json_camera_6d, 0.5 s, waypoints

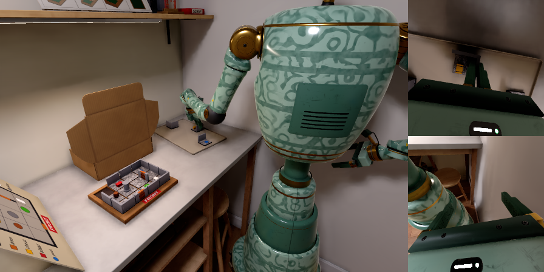R 593 89 1003, -54 19 82, 62 -57 54, 110. L -25 -57 1352, 28 72 64, 66 34 -67, 6. Base. Camera 1411, -1 -89 -45
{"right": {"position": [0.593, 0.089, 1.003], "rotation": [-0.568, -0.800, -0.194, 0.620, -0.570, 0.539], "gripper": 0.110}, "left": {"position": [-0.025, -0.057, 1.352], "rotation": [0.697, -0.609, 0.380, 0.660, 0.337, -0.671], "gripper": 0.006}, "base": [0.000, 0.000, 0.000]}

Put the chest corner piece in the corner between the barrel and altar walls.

{"right": {"position": [0.593, 0.089, 1.003], "rotation": [-0.565, -0.801, -0.197, 0.618, -0.569, 0.542], "gripper": 0.110}, "left": {"position": [-0.028, -0.105, 1.322], "rotation": [0.700, -0.607, 0.376, 0.657, 0.340, -0.673], "gripper": 0.000}, "base": [0.000, 0.000, 0.000]}
